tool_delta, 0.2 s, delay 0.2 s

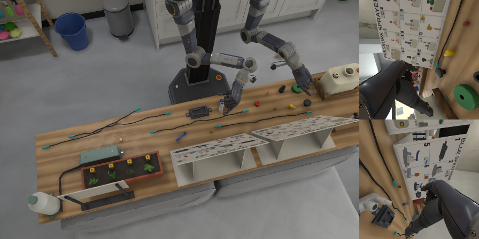R 228 1261 667, -76 63 -15, 19 0 -98, 72, tips 15 -12 123, 16 105 124, 6 44 74, -10 40 66, -21 39 60. L 688 1260 783, 71 71 5, -7 0 100, 72, tips 15 12 123, 15 -106 124, 6 -43 75, -10 -40 67, -21 -39 59. Base. Camera 2206, 1 91 42, 100 -1 0

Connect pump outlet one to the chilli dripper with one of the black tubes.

R503508503500500500487t500512501i500489501m500500500r500500500l500500500 L503489504500500500487t500488501i500511501m500500500r500500500l499500500 B500500500
